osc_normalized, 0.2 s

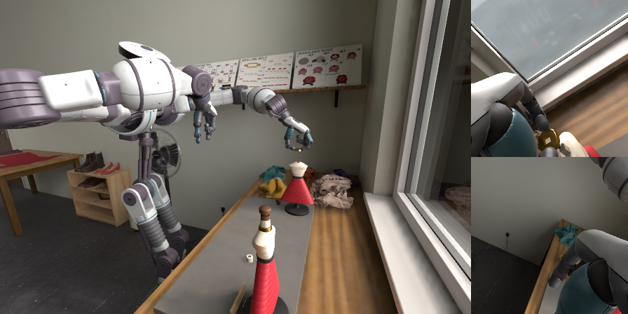R 376 -239 1240, -18 5 -98, 29 96 -1, 31, tips 22 22 154, 21 94 155, 9 54 92. L 793 -50 1136, 1 0 -100, -97 25 -1, 14, tips 24 -33 134, 26 -80 135, 9 -56 78. Base. Camera 639 -1113 1378, -14 96 -25, 99 14 -4

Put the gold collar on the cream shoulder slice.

[0.000, 0.000, 0.000, 0.000, 0.000, 0.000, 0.47, 0.000, 0.000, 0.000, 0.000, 0.000, 0.000, 0.000, 0.000, 0.000, 0.011, -0.011, -0.015, -0.002, 0.000, -0.005, 1.00, -0.004, 0.007, 0.003, 0.000, -0.006, 0.006, 0.000, 0.000, 0.000, 0.000, 0.000, 0.000]
